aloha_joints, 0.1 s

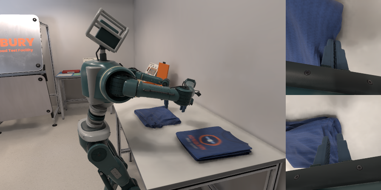R joints 78 26 -82 76 -89 77 49, 545 -73 120, 0 30 -95, -4 -95 -30, 15. L joints 79 28 -95 68 -101 76 125, 579 192 52, 8 5 -100, 99 -13 8, 2. Torso joints 423. Base. Camera -201 -1052 581, 39 87 -28, 91 -41 -1
[1.386, 0.496, -1.650, 1.194, -1.756, 1.325, 2.181, 0.02, 1.366, 0.458, -1.430, 1.319, -1.555, 1.342, 0.863, 0.14, 0.423, 0.000, 0.000, 0.000]

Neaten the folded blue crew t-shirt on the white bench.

[1.389, 0.498, -1.647, 1.194, -1.769, 1.310, 2.200, 0.03, 1.366, 0.458, -1.430, 1.319, -1.555, 1.343, 0.863, 0.14, 0.423, 0.000, 0.000, 0.000]
